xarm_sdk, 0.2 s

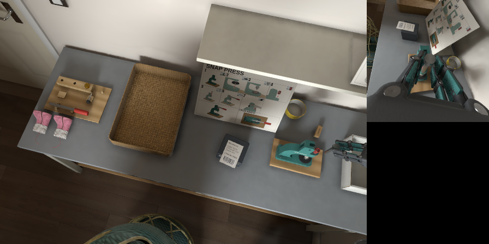R 852 -357 289, -5 75 -66, 100 6 -1, 24. Base. Camera 239 -35 1370, 29 20 -94, 60 -80 1
arm.set_servo_cartesian([851.7, -357.4, 288.9, -179.0, -49.1, 92.7])
arm.set_gripper_position(182)
base.move(0.0, 0.0, 0.0)

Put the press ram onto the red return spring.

arm.set_servo_cartesian([856.2, -343.5, 279.9, -179.3, -49.5, 95.1])
arm.set_gripper_position(101)
